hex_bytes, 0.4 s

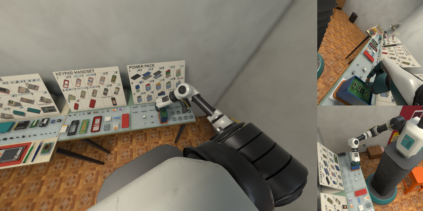R 8 590 376, -16 98 12, -97 -14 -18, 0, tips 15 36 124, 16 57 126, 6 44 67, -10 42 59, -21 40 54. Base. Head -29 54. Camera 1506, 0 82 58, 100 0 0

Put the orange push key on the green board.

7F171C8477C17CA801FE780181080080C7E67F680080E7DE7FF8107DE7FA80F7E7800800800800800
